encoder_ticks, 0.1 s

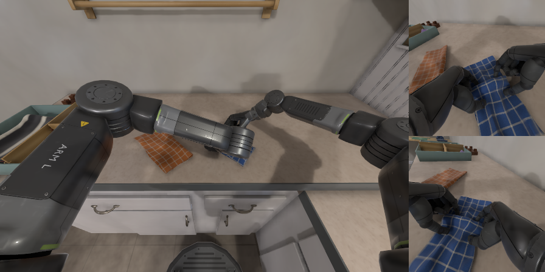R joints 93 40 -100 75 135 -54 -22, 527 -116 14, -37 32 -87, 65 76 1, 26, tips 16 18 124, 15 75 125, 6 44 74, -10 41 65, -21 39 60. L joints 102 0 -106 99 59 -94 161, 471 -72 14, 34 -29 -90, -64 -77 1, 27, tips 16 -18 125, 15 -75 125, 6 -43 74, -10 -40 66, -21 -39 59. Torso joints 306. Base. Head 0 42. Camera 89 -1 435, 72 0 -69, 0 -100 0
3106,2501,909,2896,3579,1430,1799,26,16,18,124,15,75,125,6,44,74,-10,41,65,-21,39,60,3206,2047,840,3178,2718,974,3876,27,16,-18,125,15,-75,125,6,-43,74,-10,-40,66,-21,-39,59,306,0,0,2048,2049,2526

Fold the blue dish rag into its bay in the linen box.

3103,2499,907,2894,3576,1430,1798,19,16,28,123,16,68,124,6,44,74,-10,41,64,-21,39,59,3202,2046,835,3176,2718,977,3875,21,15,-22,125,15,-72,125,6,-43,74,-10,-40,66,-21,-39,60,306,0,0,2048,2049,2526
